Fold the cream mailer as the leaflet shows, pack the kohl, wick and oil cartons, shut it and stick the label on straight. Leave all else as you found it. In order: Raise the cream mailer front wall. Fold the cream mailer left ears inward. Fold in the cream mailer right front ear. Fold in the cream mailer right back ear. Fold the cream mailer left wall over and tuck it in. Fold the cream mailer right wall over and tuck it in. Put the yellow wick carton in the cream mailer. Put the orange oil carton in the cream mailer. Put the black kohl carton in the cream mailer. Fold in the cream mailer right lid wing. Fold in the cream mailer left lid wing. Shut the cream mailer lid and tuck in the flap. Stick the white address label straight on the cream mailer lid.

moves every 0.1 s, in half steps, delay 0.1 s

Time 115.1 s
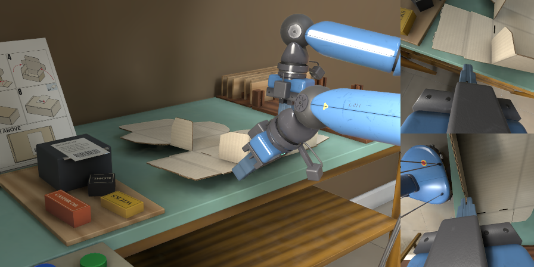C518 R546600549491599491424499565002e626547526 L518606503446570546565500576000e588543410

hold
L497508505
L491516509
L484524514500498500500
L480530517
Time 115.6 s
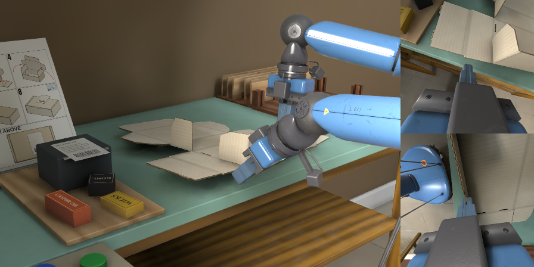C518 R546600549492599491424499565002e626547526 L516608505446570546565500576000e587544413

L484526514500498500500
L488516512
L489502508
L486488504
L490472501
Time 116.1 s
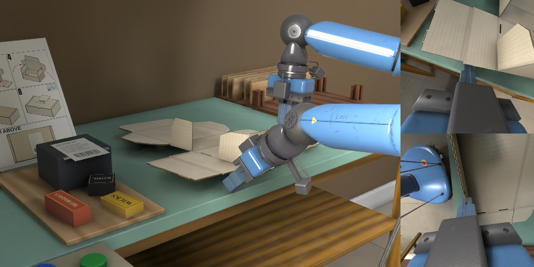C518 R546600549492599491424499565002e626547526 L512613508445570545564500577000e585546418

L497456505
L503448508
L510448515
L516452524
L520458529
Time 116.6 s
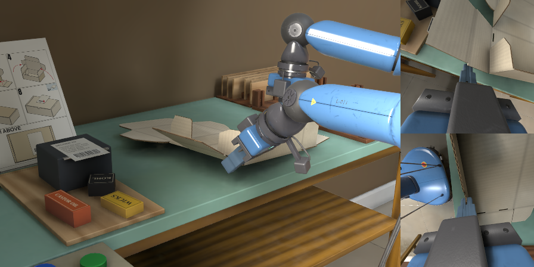C518 R546599549490599490425499566002e626547526 L513601510446571545564500577000e584545416

L525464537
L528472538
L523480533
L521482521500500500500
R499508496499498496500 L529464490
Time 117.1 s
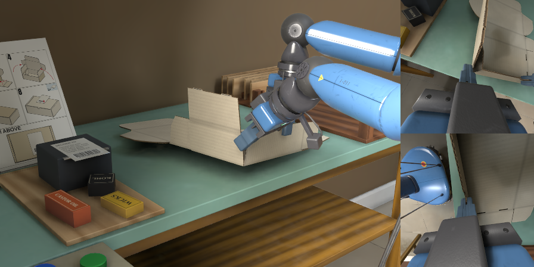C518 R546599549491599491424499565002e626547526 L519594518445571545564500577000e579546417

R497512494503498493500 L537446464
R497518492507500493500 L526462470
R495520493509500491500 L508488487
R495516495509500491500 L500500498
R495512497505500495500
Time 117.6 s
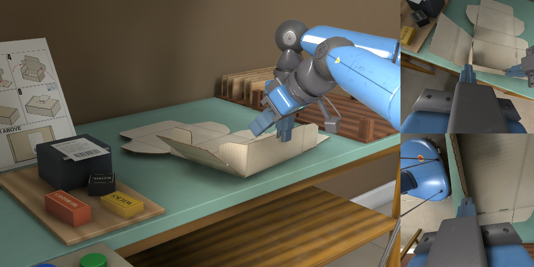C518 R545603548499600499424500565002e622547526 L525585513445571545564500577000e580544410

hold
hold
hold
hold
L493502509492506497540
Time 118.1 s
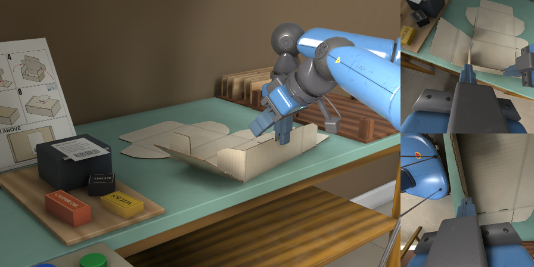C518 R545604547499600500424499565002e622547526 L525586513445571545564500577000e580544411

L488502518481514495540
R500506500 L480502527471526492540
L471504535462534489540
L463506540460540492540
L460506542465546495540
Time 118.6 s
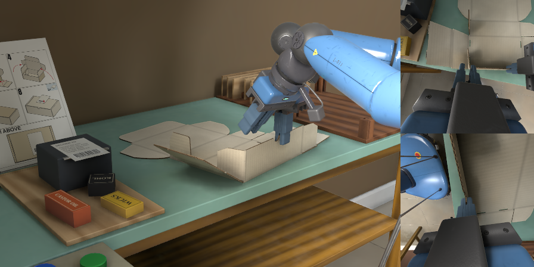C518 R545604547499600500424499565002e622547526 L520586520459584536579513560028e576548430

L458506542469548496540
L456504543469550496540
L456504543469550498500
L454504543469552498500
L451506541471552496500
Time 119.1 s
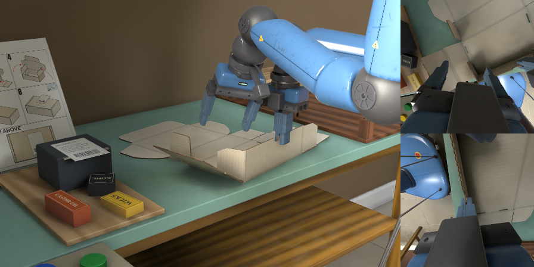C518 R545604547499600500424499565002e622547526 L508588532477594524597521512089e562547454

L451508541473552496500
L454512543475552494500
L454514545479552491500
L452516545480552489500
L452522545482550488500
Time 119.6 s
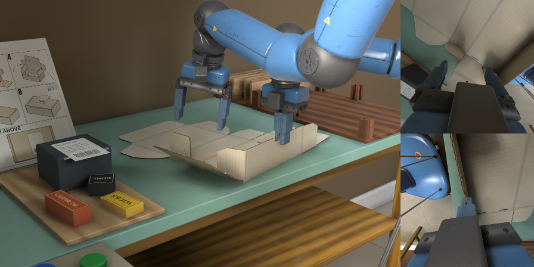C518 R545604547499600500424499565002e622547526 L495591544492599509591511459089e544536476

L463536536486540490500
L475550524491528493500
L487560510495514497500
L496562501
L500552498
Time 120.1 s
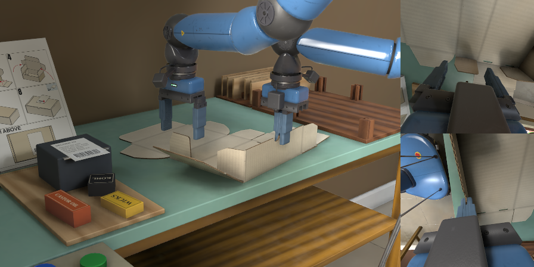C518 R545604547499600500424499565002e622547526 L488603551500600500576500435089e533522490

L500534500
L500516500
hold
L500502500
hold
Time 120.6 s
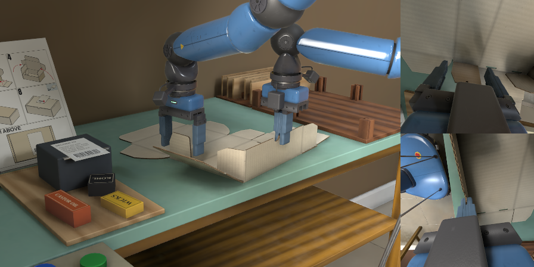C518 R545604547499600500424499565002e622547526 L488609551500600500577500436089e532520492

L500500500500500500460
L500500500500500500460
L500502500500500500460
hold
L498500502500500500460
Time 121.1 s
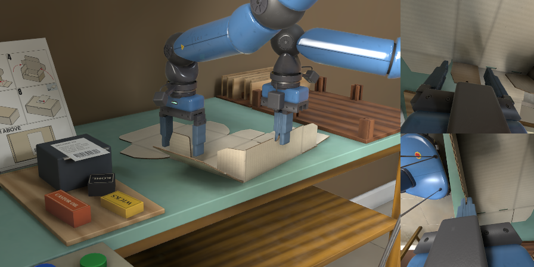C518 R545604547499600500424499565002e622547526 L488610551500600500577500436072e532520492

R500506500500500498500 L502502498498500498460
L502502500500500500490
L502500500505500505490
L504498497510500511490
L505496495517500520500
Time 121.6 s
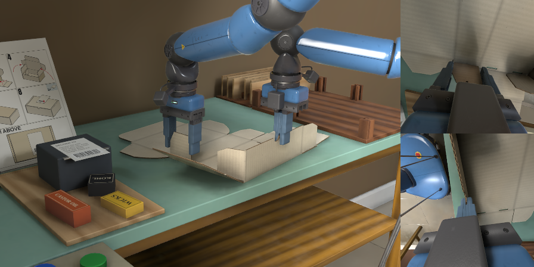C518 R545604547500600500424500565002e622547526 L488609551497600502576504436064e535525488

L507492493522500525500
L509492493524500527500
L511494492524502529500
L511494492524502529500
L511494492524502529500
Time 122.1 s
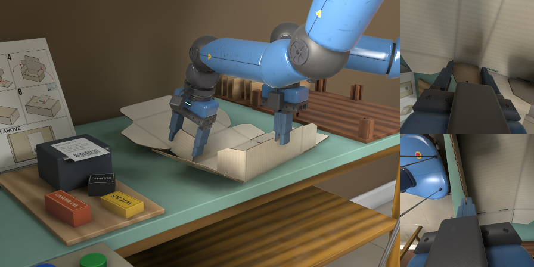C518 R545604547500600500424500565002e622547526 L490607549473594522572535440064e551541469

L511496492524502529500
L511496490524502529500
L511496490524502527500
L511498492522502527500
L509498493517500522500
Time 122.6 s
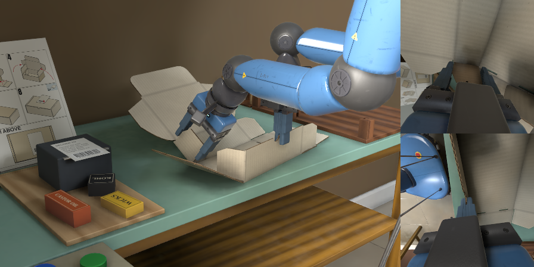C518 R545604547499600500424500565002e622547526 L493605546450576542558565451064e563547453

L507498495512502516500
hold
hold
hold
L502500500498502498512
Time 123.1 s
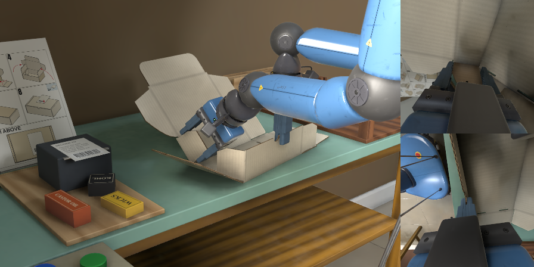C518 R545604547499600500424500565002e622547526 L494605545443567547552574457064e565548450

L502502500495502495500
L504502497491500491500
L505502495488500490500
L507502495488502488500
L510500497486504484500
